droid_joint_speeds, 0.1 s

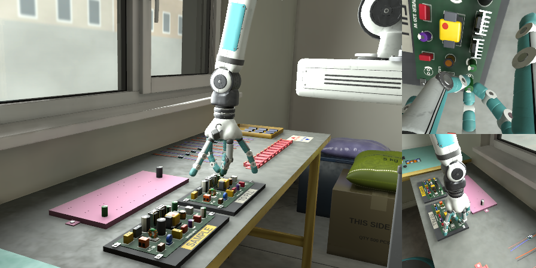R joints -16 46 124 2 10 42, 439 111 34, 0 1 -100, 89 -46 0, 8, tips 0 -11 146, 100 -33 140, 8 10 146, -8 10 146, -89 -29 145. Torso joints 762. Camera -272 999 348, 66 -73 -18, -74 -67 3

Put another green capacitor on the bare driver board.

[-0.01, 0.01, -0.01, 0.00, 0.00, 0.02, 1.00, 0.000, 0.000, 0.000, 0.000, 0.000, 0.000, 0.000, 0.000, 0.000, 0.000, 0.000, 0.000, 0.000, 0.000, 0.000, -0.001]
